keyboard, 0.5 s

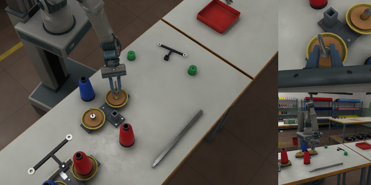R -99 1189 718, 12 72 -68, -99 1 -17, 21. Base. Camera 1264, 0 86 51, 100 0 0

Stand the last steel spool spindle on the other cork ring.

> a1 f3 s11 x21
